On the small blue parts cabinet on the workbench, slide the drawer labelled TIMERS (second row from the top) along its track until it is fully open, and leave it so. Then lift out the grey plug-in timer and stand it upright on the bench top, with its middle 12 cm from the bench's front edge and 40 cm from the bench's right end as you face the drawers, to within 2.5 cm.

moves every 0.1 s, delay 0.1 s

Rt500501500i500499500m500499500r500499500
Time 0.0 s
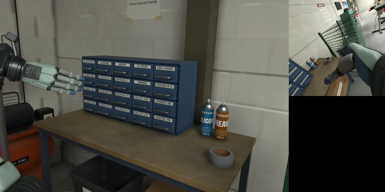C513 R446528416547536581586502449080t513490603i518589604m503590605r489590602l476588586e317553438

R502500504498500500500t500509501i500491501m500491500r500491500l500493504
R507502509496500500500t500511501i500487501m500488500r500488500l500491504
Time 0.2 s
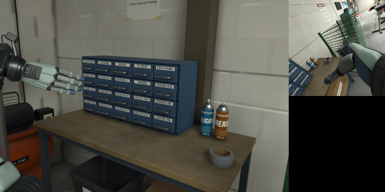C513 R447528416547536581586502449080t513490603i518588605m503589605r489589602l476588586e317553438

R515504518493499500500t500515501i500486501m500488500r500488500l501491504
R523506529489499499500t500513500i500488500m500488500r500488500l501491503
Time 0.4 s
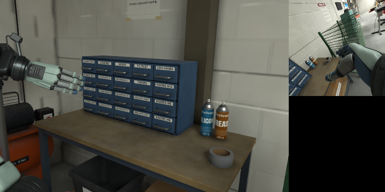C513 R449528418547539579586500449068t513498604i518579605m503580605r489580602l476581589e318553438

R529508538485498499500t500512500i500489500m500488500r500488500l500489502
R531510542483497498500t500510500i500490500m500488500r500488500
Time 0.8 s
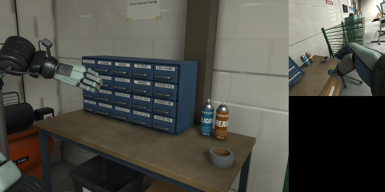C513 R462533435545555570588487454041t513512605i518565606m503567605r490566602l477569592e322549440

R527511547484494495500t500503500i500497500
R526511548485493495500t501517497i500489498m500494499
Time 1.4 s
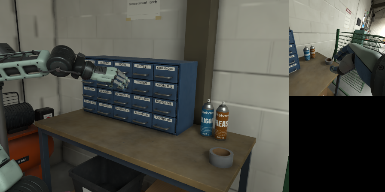C513 R479541466544572554590463476030t513520604i518561605m503563605r490564602l477566592e332542440

R516511553488490491500i500501500
R514510553489489491500
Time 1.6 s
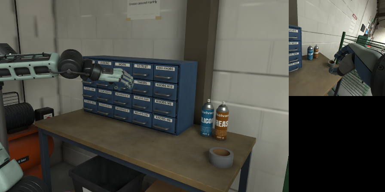C513 R482543478545574550589456486035t513516604i518564605m503564605r490564602l477566592e336539439

R511511553490489491500
R509512554491489490500
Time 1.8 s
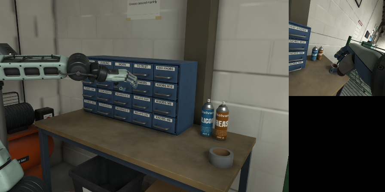C513 R485546489546575547586449497035t513516604i518563605m503563606r490564602l477566592e341536437

R506512554492488490500
R504511554493487490500
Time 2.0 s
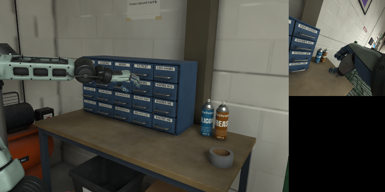C513 R488549501548575546582443508035t513515604i518563605m503563606r490564602l477566592e347533435

R502511554494486490500
R501511553495486490500
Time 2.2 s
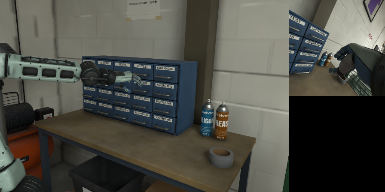C513 R488551513549574546576438519035t513515604i518563605m503563606r490564602l477566592e354530433

R498511554496486489500
R496511554497486489500
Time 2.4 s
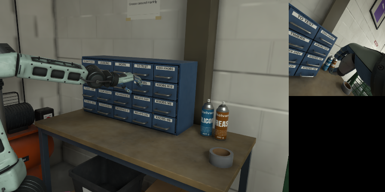C513 R489554525549572549569434529035t513515604i518563605m503563606r490564602l477566592e364526431

R493512554498485490500
R491512553499485490500
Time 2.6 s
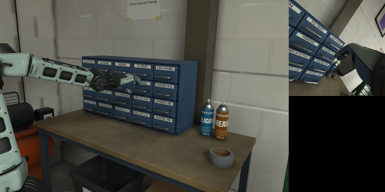C513 R488556536550570552560429537035t513515604i518563605m503563606r490564602l477566592e374524430

R489511552500485490500
R489510548500486491500
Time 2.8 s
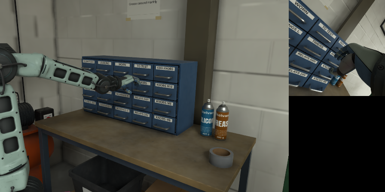C513 R486559548549566557550426544035t513515604i518563605m503563606r490564602l477566592e385522430

R490508538501489493500
R493505524501492496500
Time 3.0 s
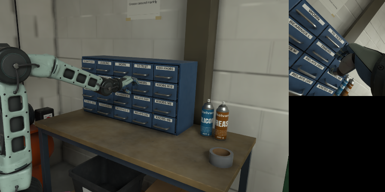C513 R484561558547564561541423549035t513515604i518563605m503563606r490564602l477566592e394521433

R495502513500495498500
R498500505500498499500
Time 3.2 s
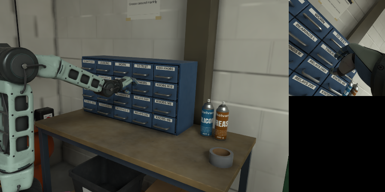C513 R482562563545562564536421550035t513515604i518563605m503563606r490564602l477566592e398521435

hold
hold
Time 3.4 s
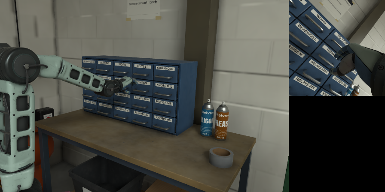C513 R482562564545562565535421551035t513515604i518563605m503563606r490564602l477566592e399521436

R499499499
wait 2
R498498499
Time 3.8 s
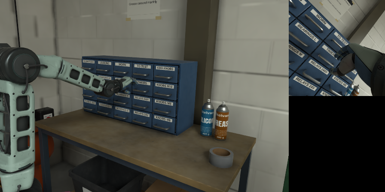C513 R482562563545562565535421551035t513515604i518563605m503563606r490564602l477566592e399521436

hold
hold
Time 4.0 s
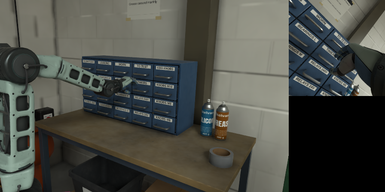C513 R482562563545562565535421551035t513515604i518563605m503563606r490564602l477566592e399521436

R500499500
R501500505
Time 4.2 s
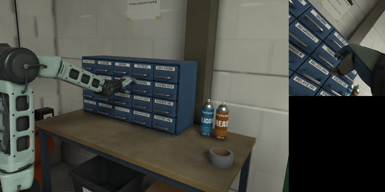C513 R482562563545562565535421551035t513515604i518563605m503563606r490564602l477566592e399521436

R503501512
R506503521
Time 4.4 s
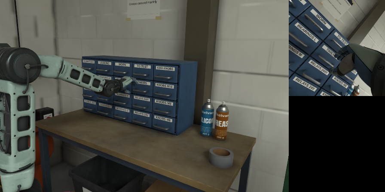C513 R483562565545562565535421551035t513515604i518563605m503563606r490564602l477566592e400521436

R508505528
R510508529
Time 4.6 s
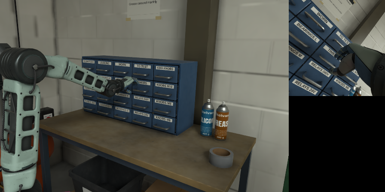C513 R484563570545562564536421551035t513515604i518563605m503563606r490564602l477566592e404522439

R511510525
R510510520
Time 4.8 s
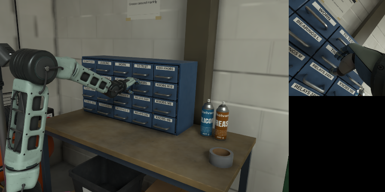C513 R487565576545562564536421551035t513515604i518563605m503563606r490564602l477566592e410523443

R508509514
R505506509
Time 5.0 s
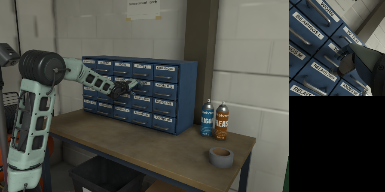C513 R489568580545562564536421551035t513515604i518563605m503563606r490564602l477566592e416524447

R503503505
hold
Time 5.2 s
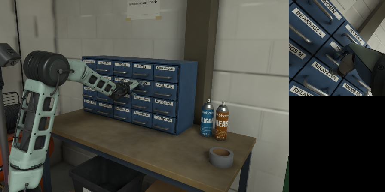C513 R490569582545562564536421551035t513515604i518563605m503563606r490564602l477566592e418525449

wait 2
Rt500505500i500495500m500494500r500495500l500495500
hold
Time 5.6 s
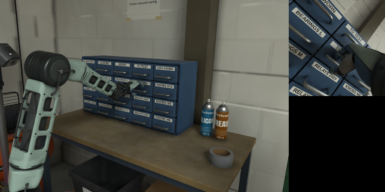C513 R490569582545562564536421551035t513515604i518563605m503563606r490564602l477566592e419525449

Rm500494500r500495500l500495500
R499499500t500504500i500495500m500494500r500495500l500495500
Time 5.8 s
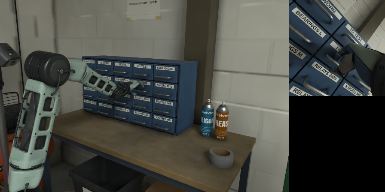C513 R490569582545562564536421551028t513518604i518560605m503559606r490561602l477562592e419525449

Rt500504500i500495500m500494500r500495500l500495500
Rm500494500r500495500l500495500
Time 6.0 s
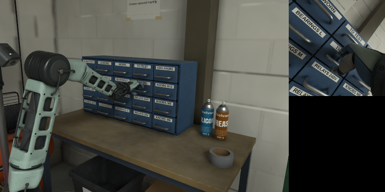C513 R490569582545562564536421551024t513520604i518558605m503557606r490558602l477560592e419525449

Rt500504500i500495500m500494499r500494500l500495500
Rt500504500i500495500m500494499r500495500l500495500
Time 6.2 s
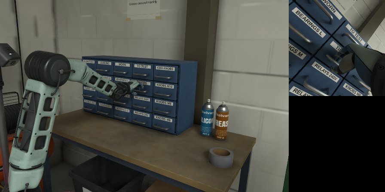C513 R490569582545562564536421551018t513523604i518555605m503553606r490555602l477557592e419525449

Rt500504500i500495500m500496500r500494500l500494500
Rt500504500i500495500m500500499r500494500l500494500
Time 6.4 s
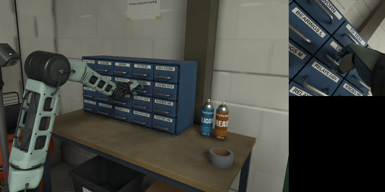C513 R490569582545562564536421551014t513525604i518552605m503550606r490552602l476554592e419525449

R499500499t500504500i500495500m500500499r500499500l501494500
Rt500504500i500500499r500500499l501494500
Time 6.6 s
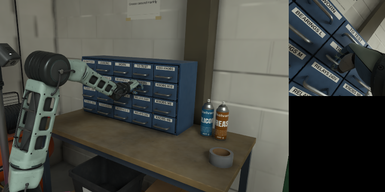C513 R491569582545562564535421551010t513527604i518550606m503550606r489550603l476550592e419525449

Rt500505500i500500499
Rt500505500l500497500
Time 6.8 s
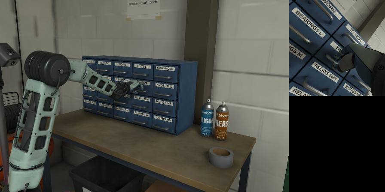C513 R491569582545562564535421551008t513529604i518550606m503551605r489550603l477547592e419525449

Rt500505500
Rt500508497i500495499m500497499r500498499l500502500
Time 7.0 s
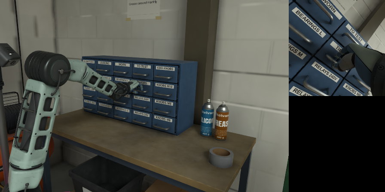C513 R490569582545562564535421551007t513531605i518551605m503551605r489551602l477545592e419525449

Rt503523489i499487495m501493497r501496498
Rt505535477i499479490m501488494r501494498
R498498498t506537475i498478489m501487494l500500499
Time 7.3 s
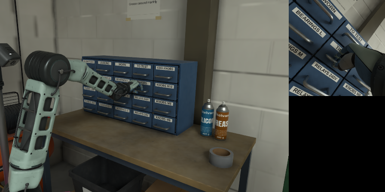C513 R491569582545562564535421551004t513533604i518550605m503551605r489551602l477546592e419525449

R497498496i499477489l500497499
R493497491r501493497l501496499
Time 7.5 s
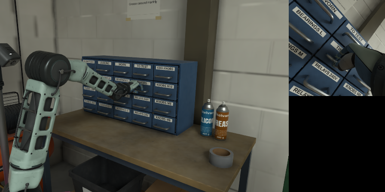C513 R491570582545562564535422551002t513535604i517549605m504550605r490551602l477547592e419525449

R488497484i498478489
R482497476
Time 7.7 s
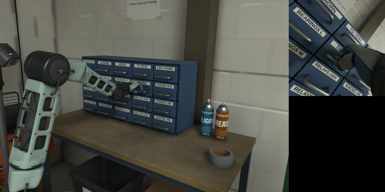C513 R490570581545562564535421551001t513535604i518549605m504550605r490551602l477547592e418525448

R477497469
R474498464
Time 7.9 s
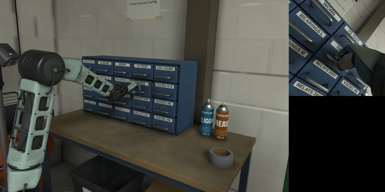C513 R487570577546562564535421551001t514535604i518549605m504549605r490551602l477547592e414524445

R473498462
R473498463
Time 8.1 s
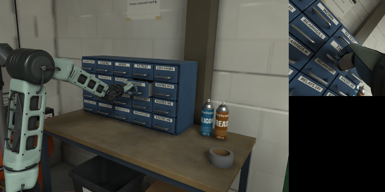C513 R482570570546562564535421551001t514535604i518549605m504549605r490551602l477547592e406522440

R474498464r500494498
R476498467
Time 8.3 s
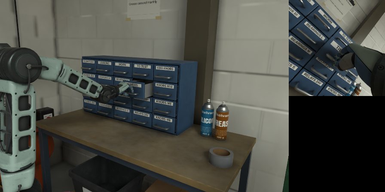C513 R477570562546562564535421551001t514535604i518549605m504549605r490551602l477547592e398521435

R481498474
R485498480
